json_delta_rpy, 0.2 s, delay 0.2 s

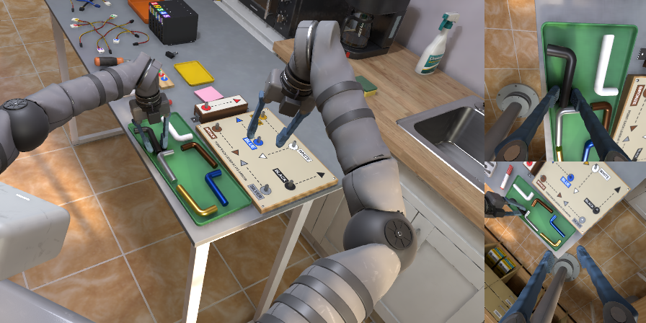R 644 -147 288, 14 21 -97, 31 -94 -16, 50. L 755 183 21, 10 -10 -99, 71 -69 14, 25. Camera -53 -272 841, 72 17 -67, 36 -92 15

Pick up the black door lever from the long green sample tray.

{"left": {"grip": 0.00}}
